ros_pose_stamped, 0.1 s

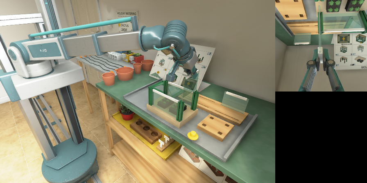R 749 449 1072, -1 63 -77, -100 -1 0, 6. Base. Camera 1058 -111 1343, -67 56 -49, 66 75 -4
pose: {position: {x: 0.7493, y: 0.4486, z: 1.0722}, orientation: {x: -0.670, y: 0.662, z: 0.239, w: 0.236}}
gripper: {position: 0.0057}
base: {forward: 0.0000, left: 0.0000, turn_left: 0.000}

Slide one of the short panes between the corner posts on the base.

pose: {position: {x: 0.7496, y: 0.4496, z: 1.0495}, orientation: {x: -0.669, y: 0.663, z: 0.239, w: 0.236}}
gripper: {position: 0.0000}
base: {forward: -0.0001, left: 0.0000, turn_left: 0.000}
